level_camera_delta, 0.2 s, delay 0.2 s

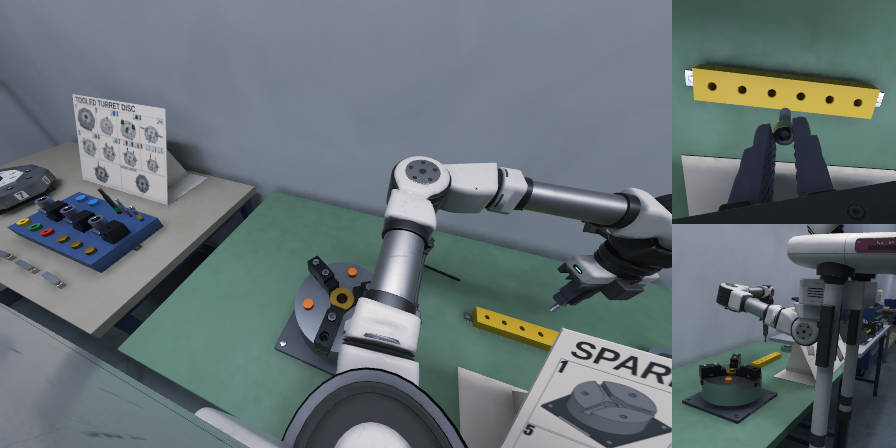R 490 443 231, 1 100 0, 100 -1 -2, 15. Base. Camera 614, 0 70 72, 100 0 0

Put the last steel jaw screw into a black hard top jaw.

R427468537500397500485 B500500500
